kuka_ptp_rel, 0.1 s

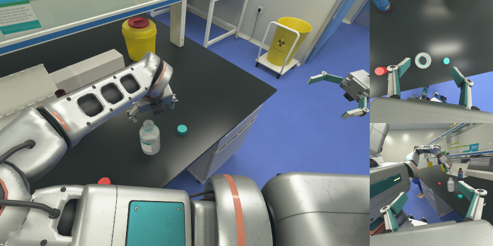R joints 57 28 -19 105 -83 99 -73, 462 -83 359, -35 94 -7, 94 35 4, 144. L joints 26 122 -6 131 -96 74 44, 456 465 249, 41 7 -91, 43 -90 12, 120. Torso joints 215. Camera -15 385 769, 64 -4 -77, 2 -100 7

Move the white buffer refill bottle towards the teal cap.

L: PTP_REL {A1 -0.31, A2 0.41, A3 -0.24, A4 0.43, A5 -0.24, A6 0.25, A7 -0.28}
